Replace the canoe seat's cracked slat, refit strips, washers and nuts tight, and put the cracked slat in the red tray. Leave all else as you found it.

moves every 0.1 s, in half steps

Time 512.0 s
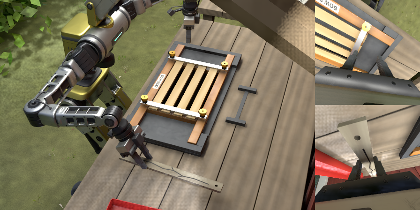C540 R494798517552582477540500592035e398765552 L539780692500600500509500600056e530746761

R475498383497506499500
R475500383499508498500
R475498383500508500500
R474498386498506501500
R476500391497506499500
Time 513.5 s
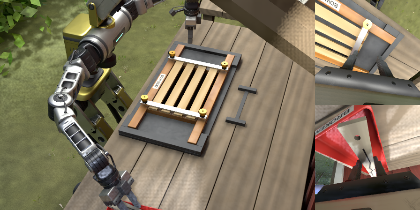C540 R487799469551582473547500588035e421754546 L542780691500600500509500600056e532746760

B524500500
B514500500
hold
hold
hold
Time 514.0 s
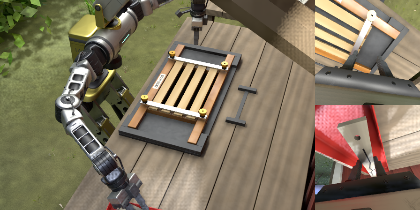C540 R492800467550582473547500588035e427754544 L547780689500600500509500600056e538746758

hold
hold
R498516501
R497534499499498498500
R497548499
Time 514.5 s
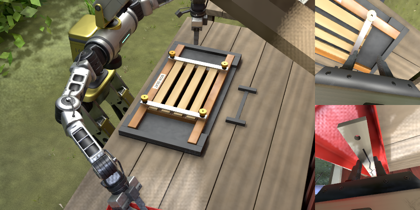C540 R492805467551582473547500588035e427755544 L547780689500600500509500600056e538746758

R499550498
R500540500
R500524500
R500510500
R500502500
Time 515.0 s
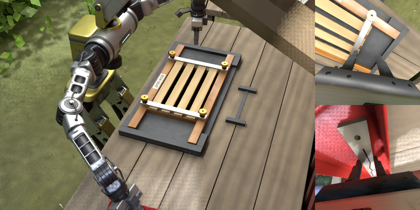C540 R492813467551582473547500588035e428757543 L547780689500600500509500600056e538746758

hold
hold
R500500500500500500513
hold
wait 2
R500498500
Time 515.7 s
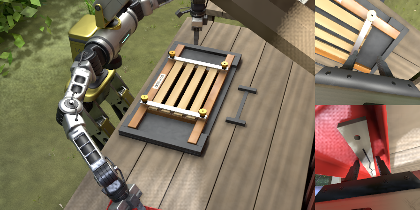C540 R492813467551582473547500588048e428757543 L547780689500600500509500600056e538746758

R500486500
R500470500
R498448501
R498428505
R492414524
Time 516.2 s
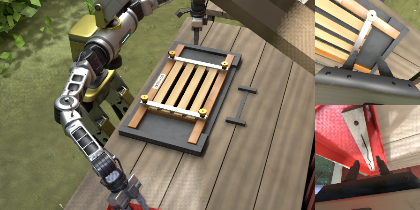C540 R491799468551582473547500589048e426755544 L547780689500600500509500600056e538746758

R484412549
R474434572
R470462584
R475484569
R484494547
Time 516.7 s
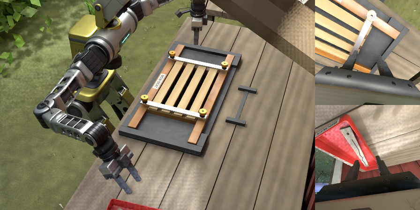C540 R485786486551581472547500588048e408763548 L547780689500600500509500600056e538746758

R492500524
hold
R501502502
hold
hold
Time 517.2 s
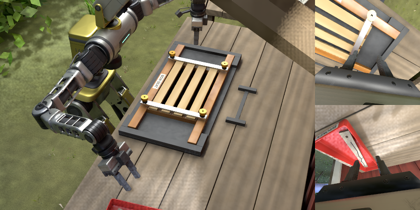C540 R484786488551582473547500588048e406765549 L547780689500600500509500600056e538746758

hold
hold
hold
hold
hold
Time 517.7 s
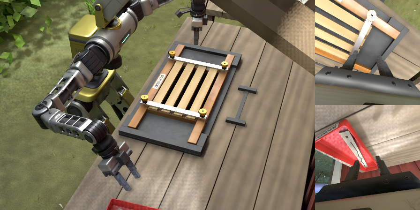C540 R484786488551582473547500588048e406765549 L547780689500600500509500600056e538746758

done
